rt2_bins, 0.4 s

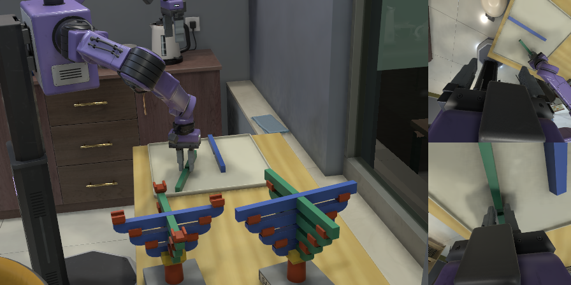R 344 -304 32, 0 -1 -100, 84 -54 0, 23. L 421 -54 402, 0 0 -100, 0 -100 0, 94. Base. Camera -190 -1789 772, 36 85 -39, 91 -41 -4

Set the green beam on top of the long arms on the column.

0 128 128 127 128 128 128 193 128 128 128 128 128 128 0 128 128 128
